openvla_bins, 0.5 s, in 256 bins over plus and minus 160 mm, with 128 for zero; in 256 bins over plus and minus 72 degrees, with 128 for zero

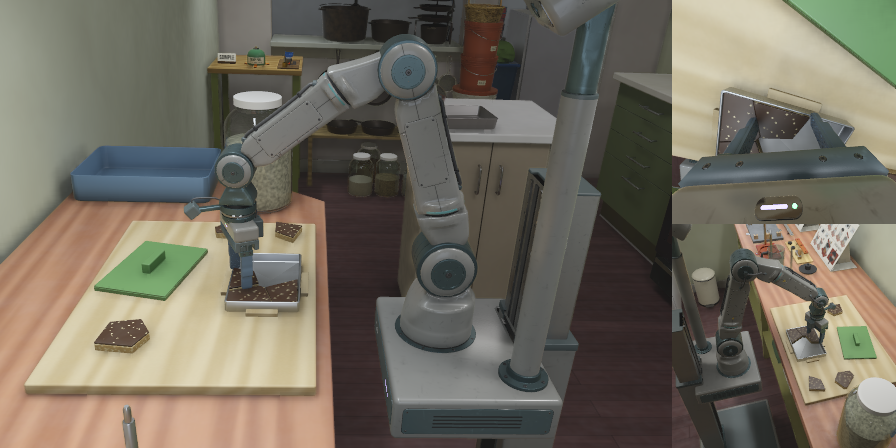R -190 96 1205, -3 91 42, -41 -40 82, 75. Base. Camera 649, 3 -91 -41

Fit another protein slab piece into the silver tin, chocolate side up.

129 120 128 128 129 128 184 128 128 128
